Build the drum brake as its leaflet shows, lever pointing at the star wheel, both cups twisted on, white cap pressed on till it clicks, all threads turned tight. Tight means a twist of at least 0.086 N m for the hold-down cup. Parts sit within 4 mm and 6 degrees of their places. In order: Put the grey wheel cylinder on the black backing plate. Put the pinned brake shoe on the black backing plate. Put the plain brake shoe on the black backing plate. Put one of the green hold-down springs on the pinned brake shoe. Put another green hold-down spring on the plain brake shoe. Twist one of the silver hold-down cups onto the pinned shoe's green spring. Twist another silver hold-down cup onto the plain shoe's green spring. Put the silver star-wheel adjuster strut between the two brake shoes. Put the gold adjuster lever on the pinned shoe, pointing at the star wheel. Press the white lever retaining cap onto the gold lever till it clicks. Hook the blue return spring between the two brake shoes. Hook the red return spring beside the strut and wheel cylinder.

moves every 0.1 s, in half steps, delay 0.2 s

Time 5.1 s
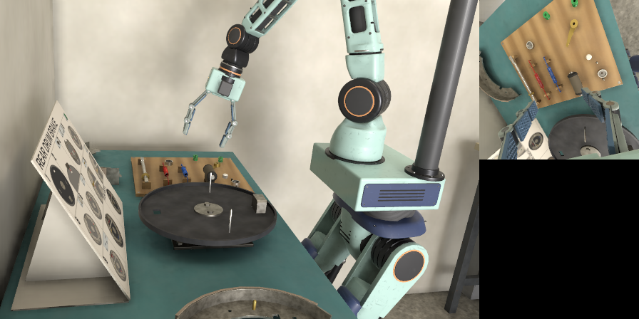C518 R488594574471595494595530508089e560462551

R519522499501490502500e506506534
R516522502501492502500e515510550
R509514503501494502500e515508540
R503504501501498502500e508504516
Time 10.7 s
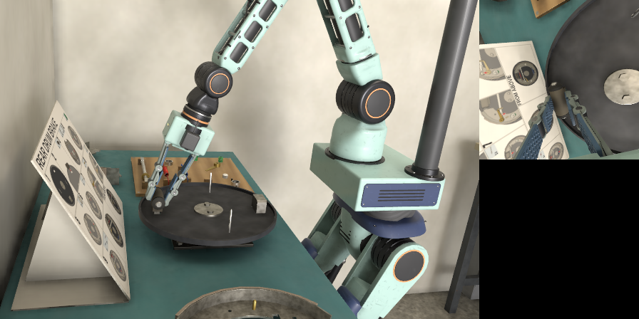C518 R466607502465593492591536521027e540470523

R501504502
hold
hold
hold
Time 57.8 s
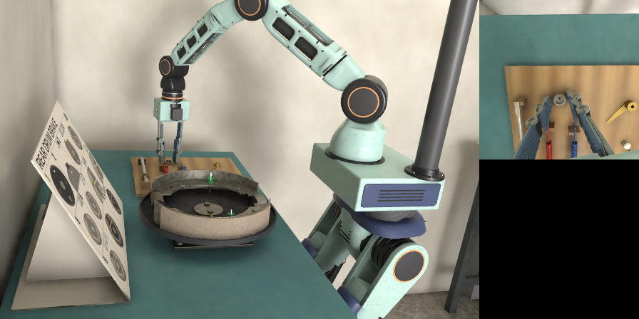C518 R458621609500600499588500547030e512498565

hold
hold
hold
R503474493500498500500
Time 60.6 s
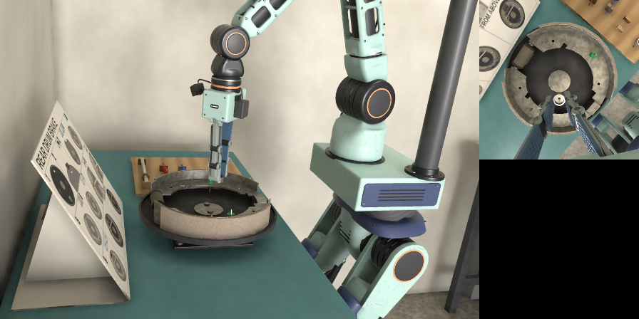C518 R498590502501600501540499592023e558462528

R531510421497486499500
R518526452
R505536482
R500526500
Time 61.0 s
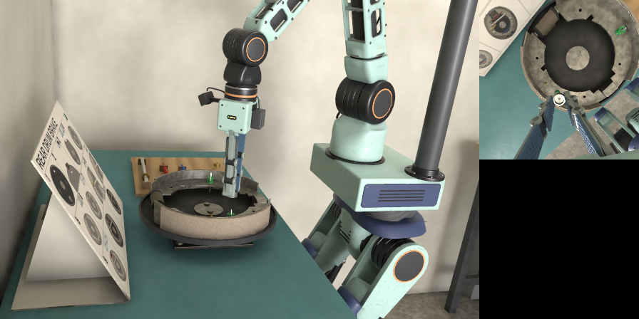C518 R505592483501600501529499596023e559463522

hold
hold
hold
R500502500501498502500
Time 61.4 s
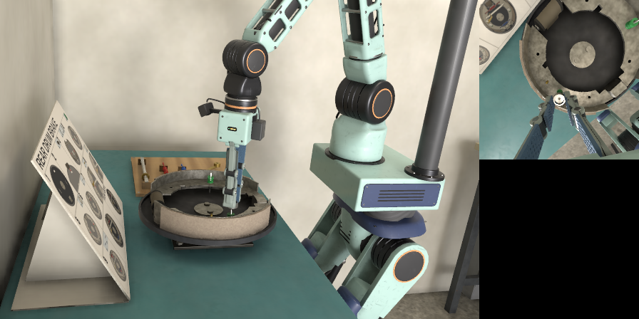C518 R506596483501600500529500596023e556465520

R498504501
R498508501
R498510501
R501512502
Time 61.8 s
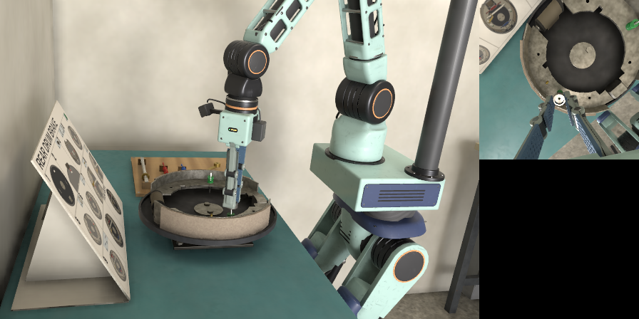C518 R505596483500600500528500596023e556465520

R503512501498500501500
R500510500
R499508498
R500506500
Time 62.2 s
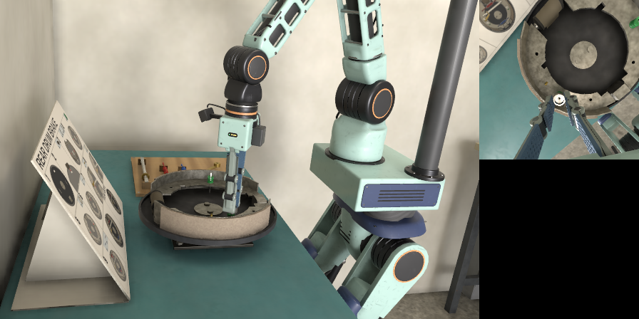C518 R506599483500600500528500596023e554465519

R500504500
hold
hold
R500502500500532500500
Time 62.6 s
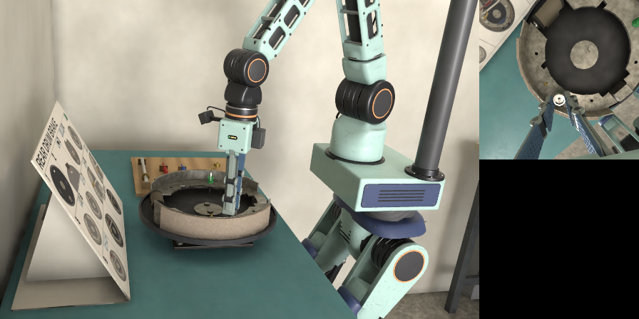C518 R505600483500600500528500596023e554466518

R500502500500564500500
R500502500499588498500
R500502500499602498500
R499502498500608500500
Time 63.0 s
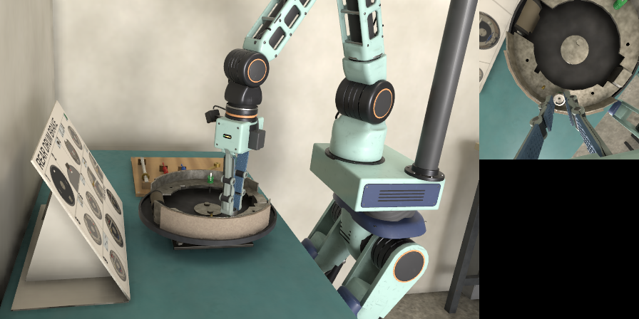C518 R506600483500600500557500582023e554466518

R499502498500610500500
R497500499500610500500
R497500499499608498500e513502479
R497500499497600499500
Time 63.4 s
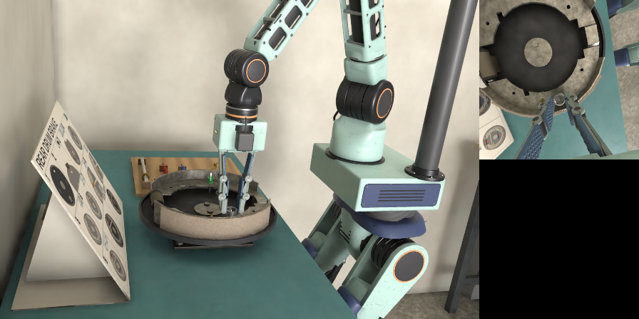C518 R506600483500600500599500513023e556466515

R496500498500594500500
R496500498500582500500
R496500498498568501500
R496500498499542503500
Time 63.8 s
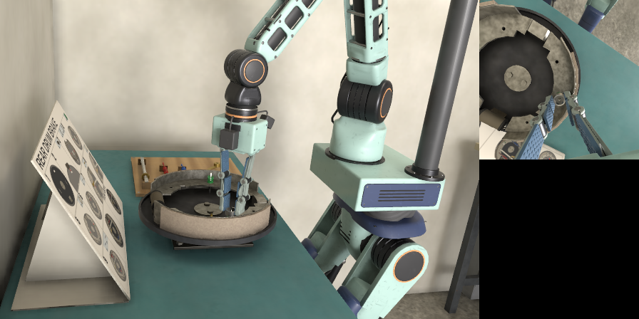C518 R506600483501600500587500450023e558466511

hold
hold
hold
R494502499500500500510
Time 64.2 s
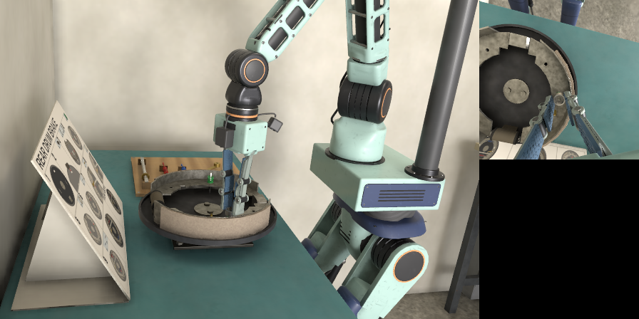C518 R506600483500600500567500426023e559466510

R494502499500500500507
hold
R499502498
hold
hold
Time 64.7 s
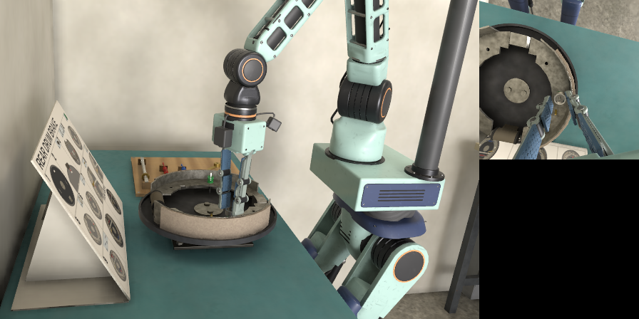C518 R505600483500600500566500425030e559466510

R500474500
R501448504501498502506
R502446535501488502500
R504466570500478500500
R503490594499470498500
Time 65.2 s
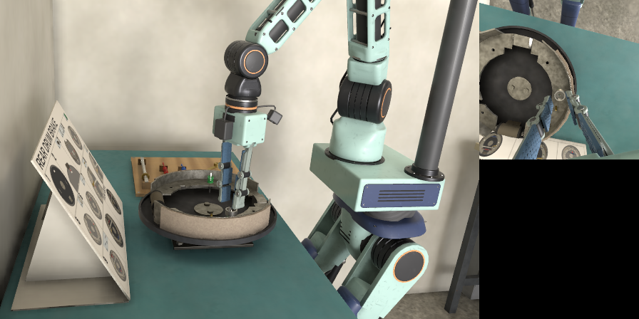C518 R505595483500600500567500426033e562464514

R506508605502464499500
R505516610503462501500
R506518612502464499500
R505516610502464499500
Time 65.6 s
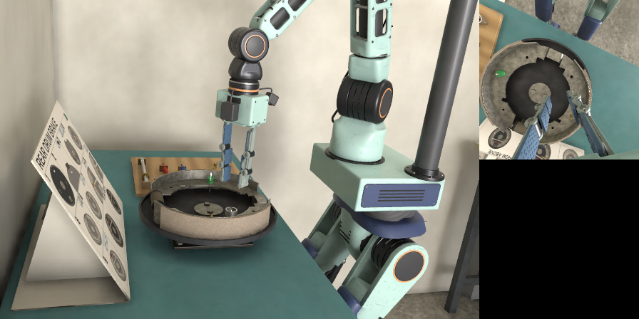C518 R506591502500600499581500442036e566461526

R505516610503464501500
R505516610503464501500
R506516612503464501500
R506518612503464501500
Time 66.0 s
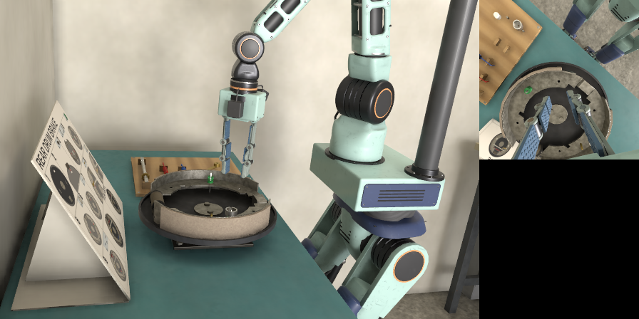C518 R508595526500600499594499466036e567460533

R505518610503464501500
R503518611503464501500
R505518610503464498500e453510505
R504522606503464498500e445514511
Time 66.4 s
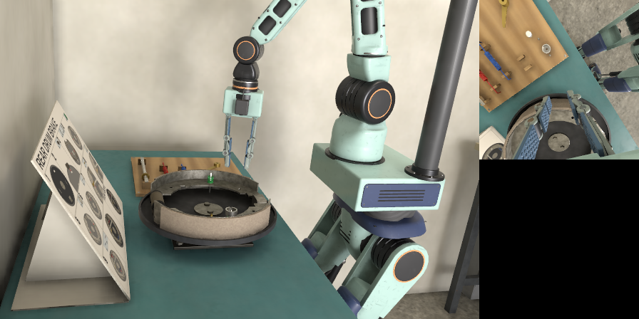C518 R509598550500600498600500493036e563461536

R503530594503468501500e441518520
R503544565503480501500
R501556531503490501500
R498558508
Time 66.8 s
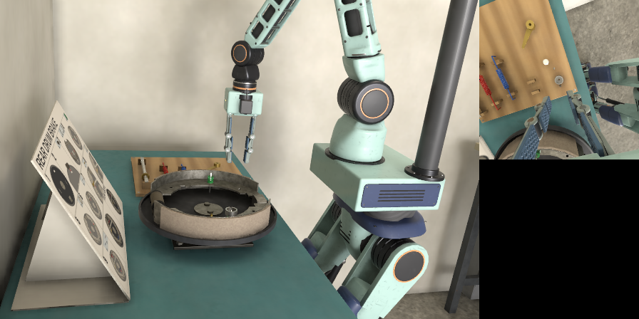C518 R511603573501600499598500519036e552464539

R499548503
R500528500
hold
hold
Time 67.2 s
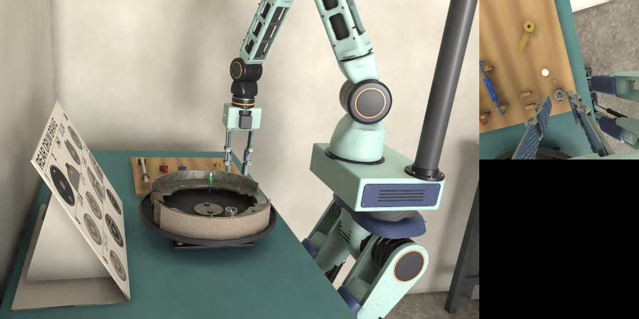C518 R511615577501600499597499523036e540469544

hold
R500510500
R501522502e487508523
R501524502e487510528
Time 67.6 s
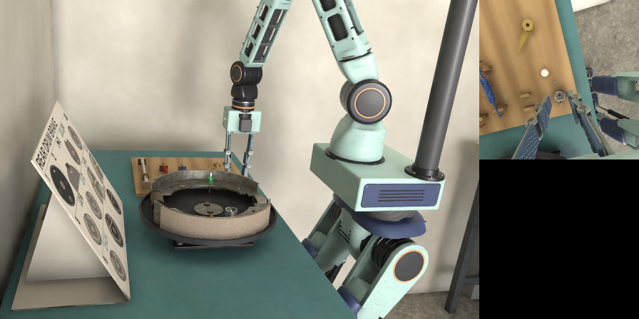C518 R511616577501600500597499523036e539470544

R500518500
R499510498
hold
hold
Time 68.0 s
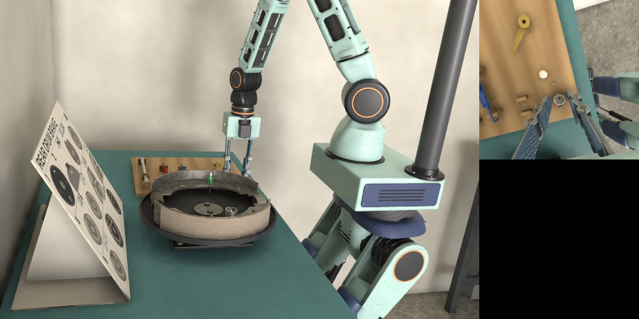C518 R511621577501600500597499523036e536472548

R500498500500500500473
hold
R500500500
hold
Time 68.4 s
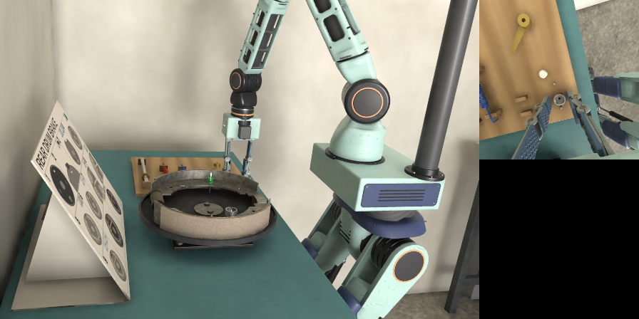C518 R511621577501600500597499523035e536472548

hold
hold
hold
hold
